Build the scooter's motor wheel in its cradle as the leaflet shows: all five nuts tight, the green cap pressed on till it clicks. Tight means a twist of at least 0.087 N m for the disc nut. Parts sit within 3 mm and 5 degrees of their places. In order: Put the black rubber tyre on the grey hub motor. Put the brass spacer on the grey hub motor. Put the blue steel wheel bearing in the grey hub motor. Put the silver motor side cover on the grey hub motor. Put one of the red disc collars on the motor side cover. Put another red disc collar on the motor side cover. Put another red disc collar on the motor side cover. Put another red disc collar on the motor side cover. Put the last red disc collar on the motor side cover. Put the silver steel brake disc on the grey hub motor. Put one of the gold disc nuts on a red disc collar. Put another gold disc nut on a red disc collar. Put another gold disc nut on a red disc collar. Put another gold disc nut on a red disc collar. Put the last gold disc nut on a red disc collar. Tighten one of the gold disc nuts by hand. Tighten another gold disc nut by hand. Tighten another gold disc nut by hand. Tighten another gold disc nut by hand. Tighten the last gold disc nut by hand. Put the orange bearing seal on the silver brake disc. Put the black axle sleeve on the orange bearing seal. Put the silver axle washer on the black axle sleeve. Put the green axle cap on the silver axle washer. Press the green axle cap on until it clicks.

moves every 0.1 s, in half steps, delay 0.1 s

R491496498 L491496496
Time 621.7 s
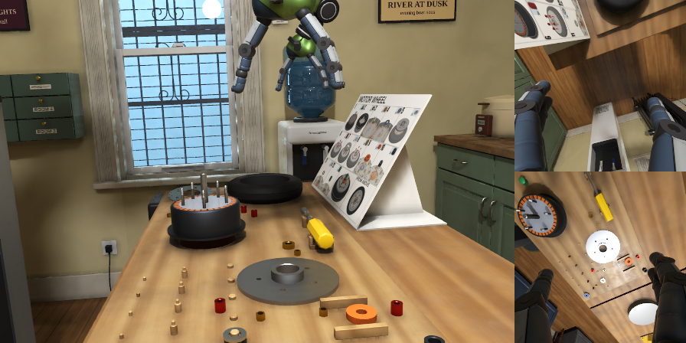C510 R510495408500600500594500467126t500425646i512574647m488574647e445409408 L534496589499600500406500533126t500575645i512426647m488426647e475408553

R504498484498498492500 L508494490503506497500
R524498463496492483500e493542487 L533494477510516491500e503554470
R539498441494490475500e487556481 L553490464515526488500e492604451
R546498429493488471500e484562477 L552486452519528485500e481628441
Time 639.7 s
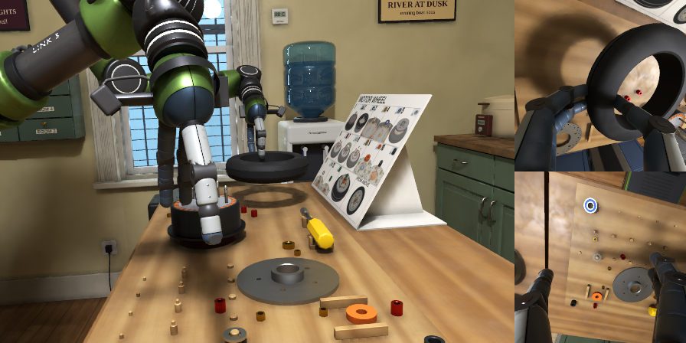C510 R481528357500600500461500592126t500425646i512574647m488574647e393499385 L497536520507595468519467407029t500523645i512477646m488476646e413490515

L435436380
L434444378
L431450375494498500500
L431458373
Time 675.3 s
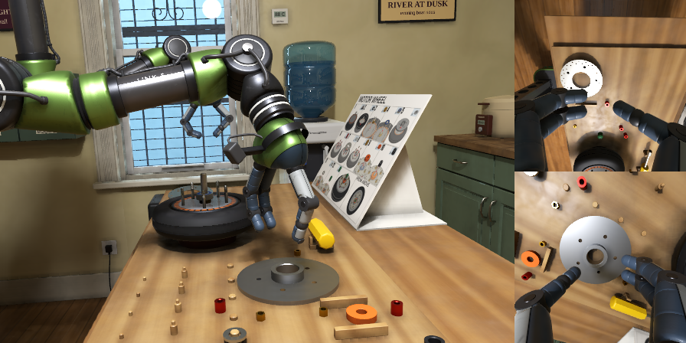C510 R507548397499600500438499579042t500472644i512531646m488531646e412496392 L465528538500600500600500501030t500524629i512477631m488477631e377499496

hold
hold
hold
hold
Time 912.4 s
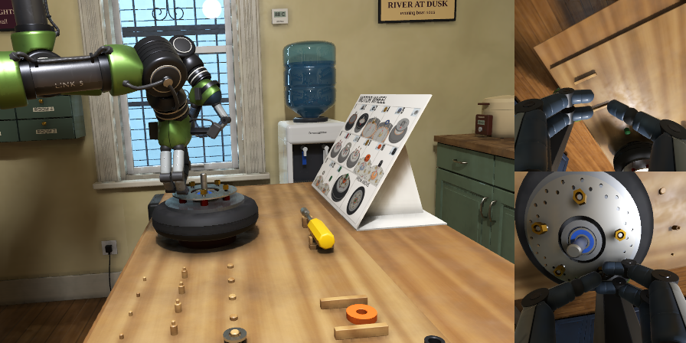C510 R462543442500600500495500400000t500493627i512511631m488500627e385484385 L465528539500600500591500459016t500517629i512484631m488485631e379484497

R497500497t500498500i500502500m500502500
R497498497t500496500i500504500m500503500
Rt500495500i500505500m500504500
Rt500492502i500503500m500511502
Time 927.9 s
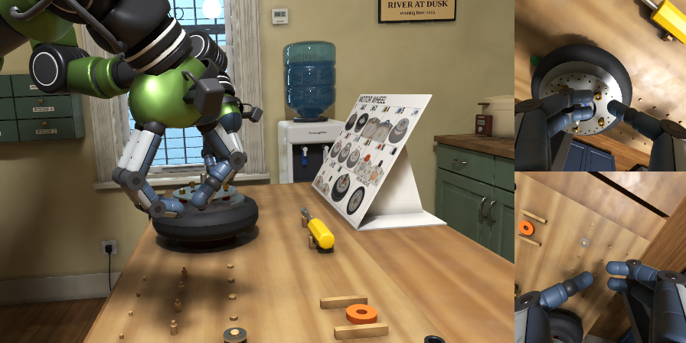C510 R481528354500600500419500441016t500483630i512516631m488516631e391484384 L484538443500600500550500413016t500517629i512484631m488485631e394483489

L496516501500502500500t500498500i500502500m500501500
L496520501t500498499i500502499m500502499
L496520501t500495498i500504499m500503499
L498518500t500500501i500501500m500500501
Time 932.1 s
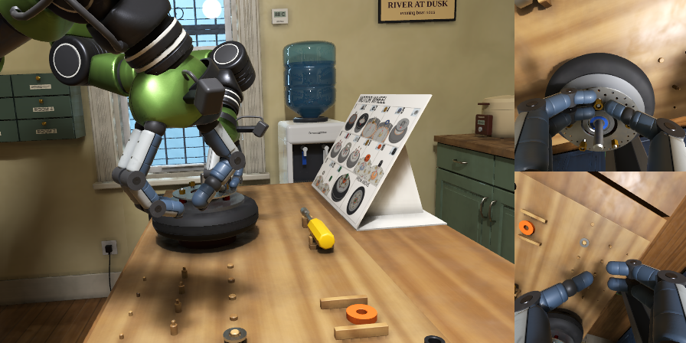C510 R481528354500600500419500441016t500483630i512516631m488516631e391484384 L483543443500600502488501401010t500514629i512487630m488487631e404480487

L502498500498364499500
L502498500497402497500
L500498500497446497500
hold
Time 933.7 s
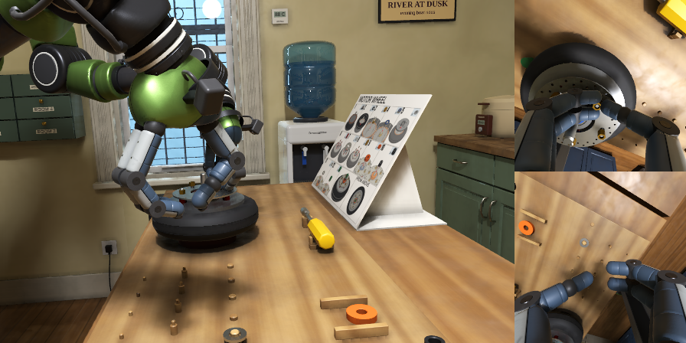C510 R481528354500600500419500441016t500483630i512516631m488516631e391484384 L484544443500600500547500412000t500508628i512493630m488493630e395482489

L495504503502606501500
L493502504500632500500
L493502504498642500500i500504498
L493502506497644503500m500502499
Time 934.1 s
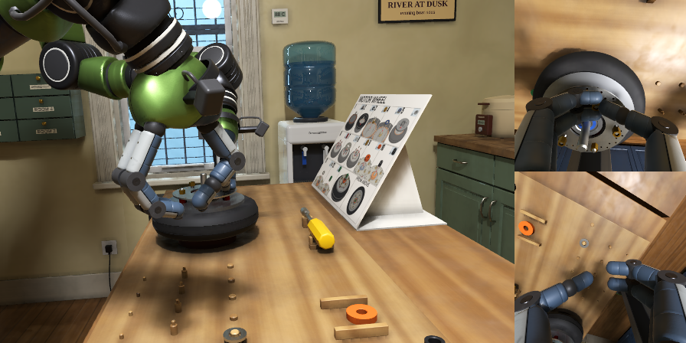C510 R481528353500600500419500441016t500483630i512516631m488516631e391484383 L483544443501600502485502401000t500507627i512494629m488495629e404480487

L495500505499644502500
L495500505499644504500
L497500505499620504500
L497500505499578504500
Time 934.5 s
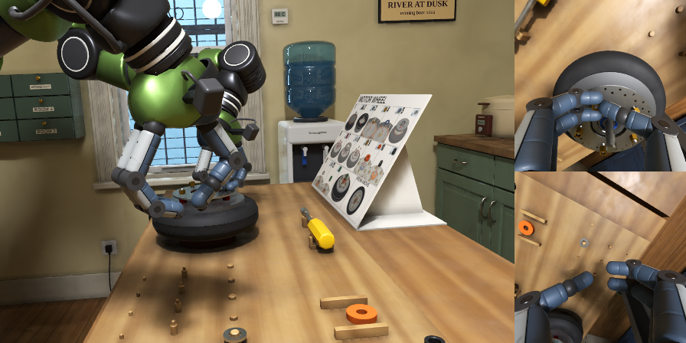C510 R481528353500600500419500441016t500483630i512516631m488516631e391484384 L482544443501600501420501440000t500507627i512494629m488495629e415475482

hold
hold
hold
hold
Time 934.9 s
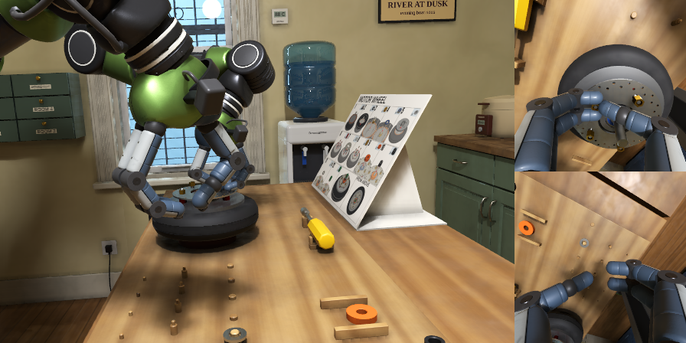C510 R481528354500600500419500441016t500483630i512516631m488516631e391484384 L482544443500600500412500453000t500506627i512494629m488495629e418474481

L500496502
L500494502500494500500t500498499i500501499m500499500
L502492501500456500500t500503501i500497500m500495501
L502494501500412498500t500507502i500494501m500493502
L502494501500378498500i500494501m500493502
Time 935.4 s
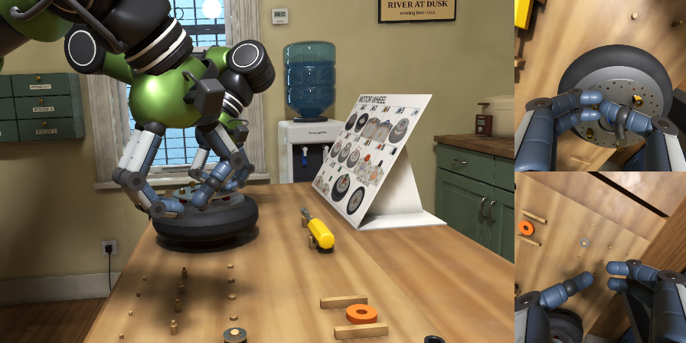C510 R481528353500600500419500441016t500483630i512516631m488516631e391484384 L482544443500600501417500444000t500509628i512492629m488493629e415475482

L500496500500364498500t500505501i500495501m500494501
L500498500498358500500i500498501m500497501
L500498500498358499500t500501500m500499500
L500498500498356499500t500499500m500501500
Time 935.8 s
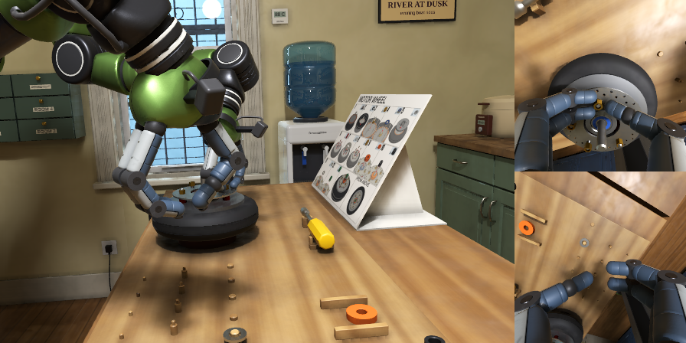C510 R481528354500600500419500441016t500483630i512516631m488516631e391484384 L483543443499600502478502402011t500514629i512487631m488487631e404480487

L500498500497364497500
L500498500497402497500
hold
hold
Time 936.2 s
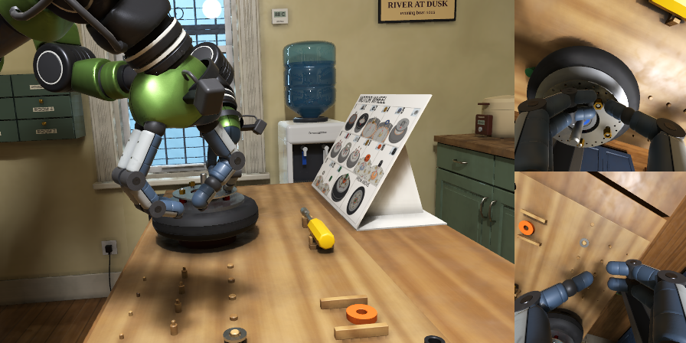C510 R481528354500600500419500441016t500483630i512516631m488516631e391484384 L483543443499600500545501411009t500513629i512487631m488487631e395482489

L498500500500494498500
hold
hold
hold
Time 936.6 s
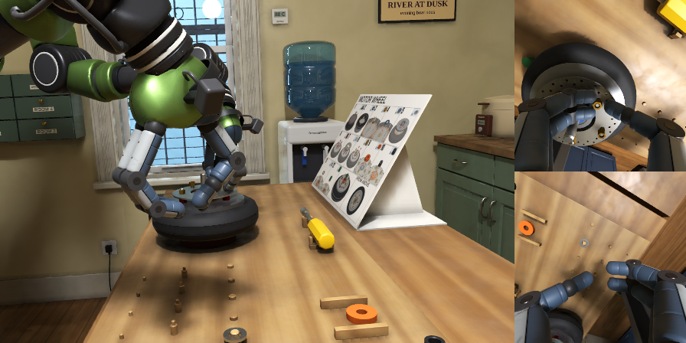C510 R481528354500600500419500441016t500483630i512516631m488516631e391484384 L484543443500600500550500413009t500513629i512487631m488487631e394483489

L497500503t500495501i500505500m500505500
hold
L499502502t500495500i500506500m500505500
L499504502t500500499i500501499m500505499
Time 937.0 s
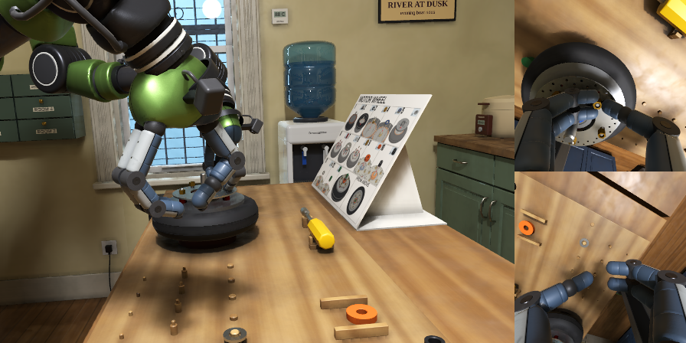C510 R481528354500600500419500441016t500483630i512516631m488516631e391484384 L484543443500600500549500413001t500510630i512490632m488492631e394483489

L499506502t500497498i500503498m500501499
L497506503502508500500t500494497i500505497m500502498
L497506503502544501500t500492496i500506497m500503498
L495504503502588501500m500503498
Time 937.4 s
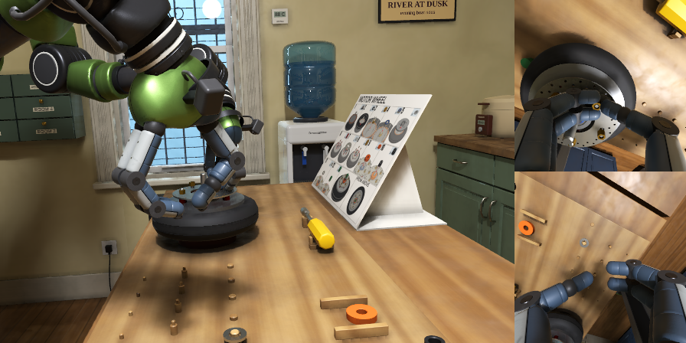C510 R481528353500600500419500441016t500483630i512516631m488516631e391484384 L484544443500600500544500410000t500508628i512493630m488494629e395482489

L493504504500622502500i500505497m500503498
L491502506498638500500
L493502506498644500500
L494502508499644502500
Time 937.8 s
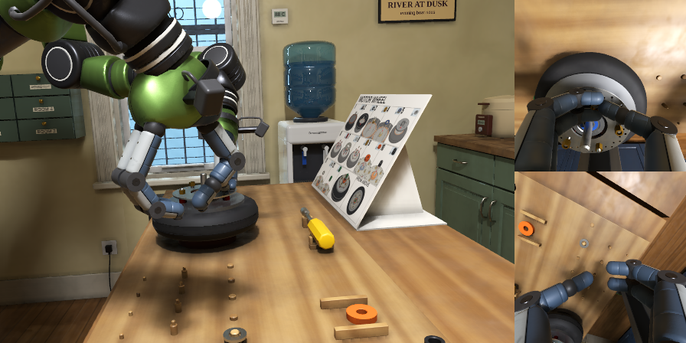C510 R481528353500600500419500441016t500483630i512516631m488516631e391484384 L483544442501600501476502403000t500506627i512495629m488496628e405480487

L496500507499644502500
L496500507499636504500
L498500507499600504500
hold
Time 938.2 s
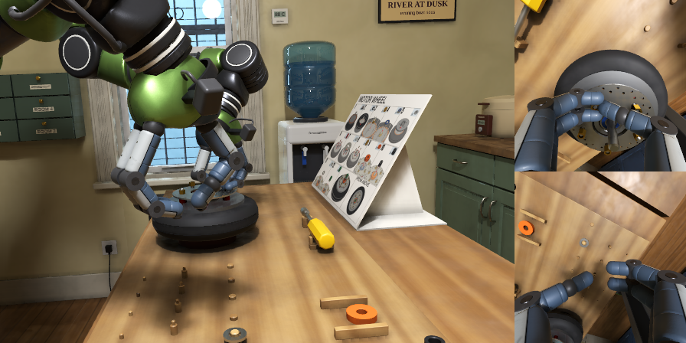C510 R481528353500600500419500441016t500483630i512516631m488516631e391484384 L482544443501600501416501445000t500506627i512495628m488496628e416475482

hold
hold
hold
hold
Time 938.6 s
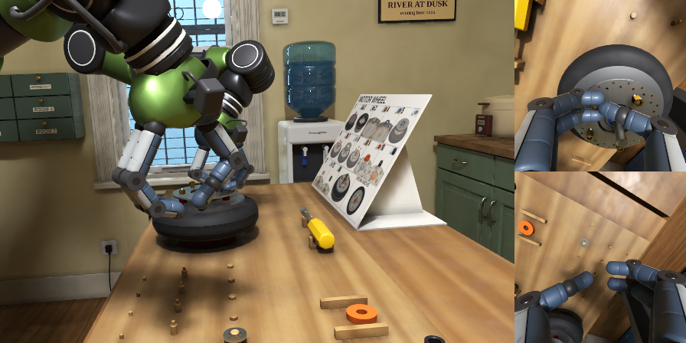C510 R481528353500600500419500441016t500483630i512516631m488516631e391484384 L482544443500600500412500453000t500506627i512495628m488496628e418474481

L501496504t500496498i500501499
L501494504500494500500t500501500i500498501m500497501
L503494503500456500500t500506502i500494502m500493502
L503494503500414498500t500507502i500493502m500492502
L502496501500378498500t500506502i500493502m500492502
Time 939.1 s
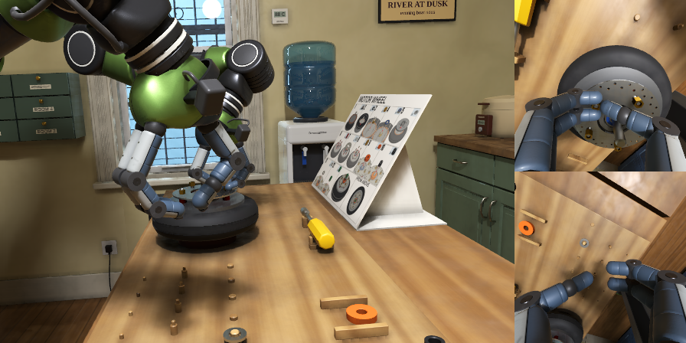C510 R481528353500600500419500441016t500483630i512516631m488516631e391484384 L483543443500600501422501437003t500511629i512491630m488491629e415475482

L500496500498364499500t500505501i500495501m500494502
L500498500498358500500i500498500m500498501
L500498500498358499500
L500500500498356499500i500501500m500501500
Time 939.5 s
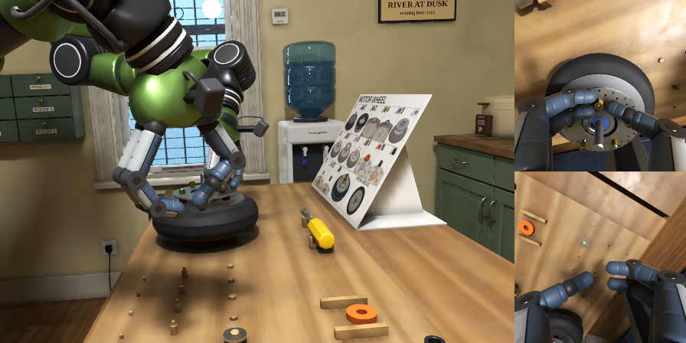C510 R481528354500600500419500441016t500483630i512516631m488516631e391484384 L483543443499600502488501401012t500515630i512487631m488487631e404480487

L500498500497364497500t500500501
L500498500497402497500t500499501
hold
L500498500500480498500t500499500
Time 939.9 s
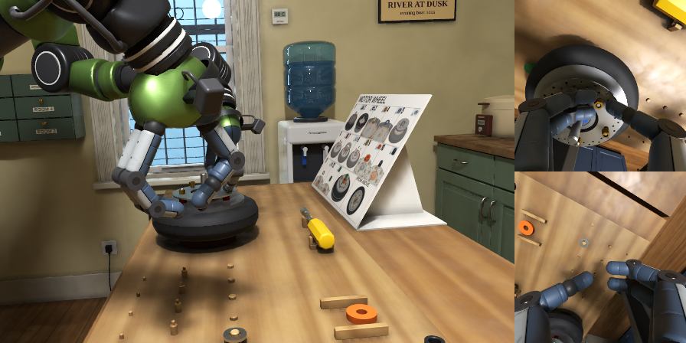C510 R481528354500600500419500441016t500483630i512516631m488516631e391484384 L484543443500600500547500412010t500515630i512488631m488487631e395482489

hold
L498500500t500499499
hold
Lt500494500i500505500m500505500
L496500501t500495500
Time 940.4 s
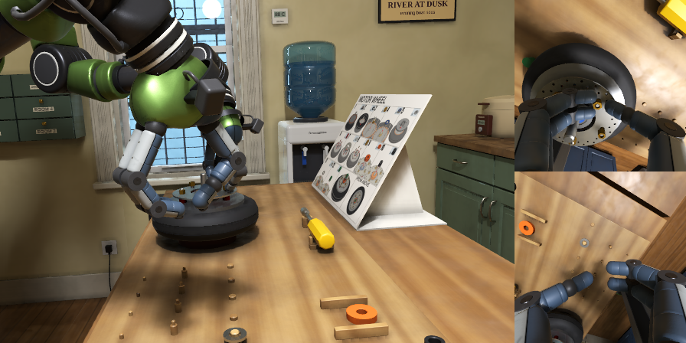C510 R481528354500600500419500441016t500483630i512516631m488516631e391484384 L484543443500600500549500413009t500514630i512488631m488488631e394482489

L496502501t500495500i500505500m500506500
Lt500499499i500501499m500503499
L497504503t500497498i500502498m500501498
L497506503t500495496i500504497m500502497
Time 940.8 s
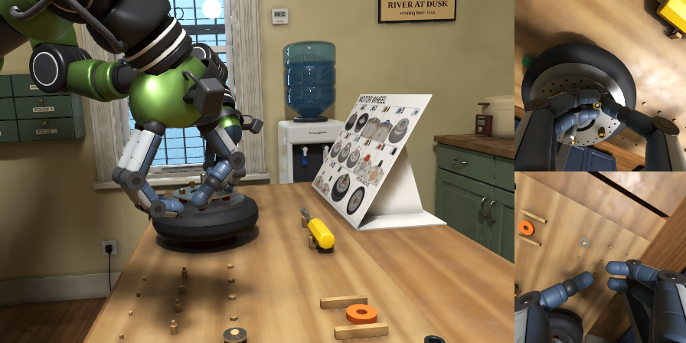C510 R481528354500600500419500441016t500483630i512516631m488516631e391484384 L484543443500600500549500413000t500510630i512491631m488493631e394482489

L497506503500524500500t500493496i500506497m500504498
L494504501500566500500m500503498
L495502503500606500500
L495502503500632500500m500502499
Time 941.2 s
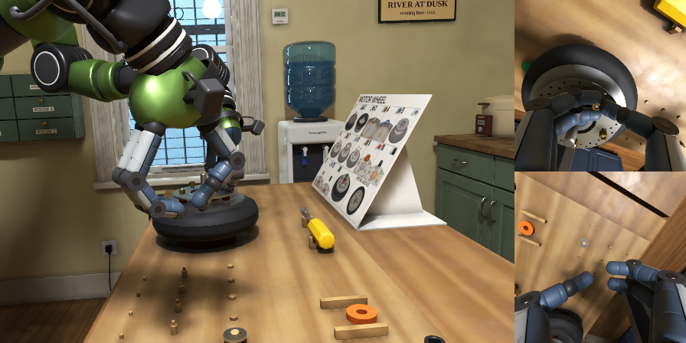C510 R481528353500600500419500441016t500483630i512516631m488516631e391484384 L483544443500600501532501405000t500507628i512493630m488495629e398482489

L495502503500642500500
L495502503499644502500
L495502505499644502500
L495500505499644504500
